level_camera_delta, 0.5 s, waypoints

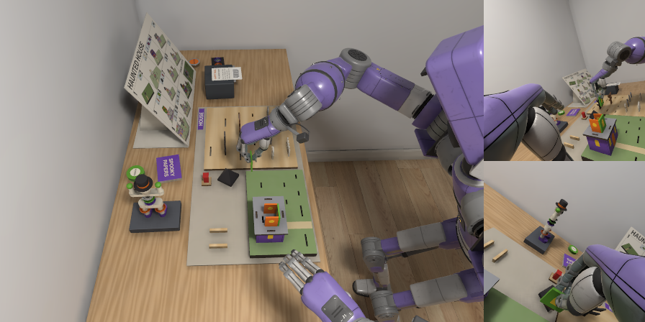R 28 739 604, -9 100 0, -100 -9 -1, 0, tips 15 40 124, 24 53 125, 7 54 125, -10 43 56. L 141 657 231, -10 82 57, 68 47 -56, 96, tips 15 12 123, 21 -106 124, 4 -106 125, -13 -107 122. Base. Camera 887, 0 78 62, 100 0 0

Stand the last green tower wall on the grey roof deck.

R502486379500500500500t502511496i498494498m499494497r500499501 L500500500 B500500500
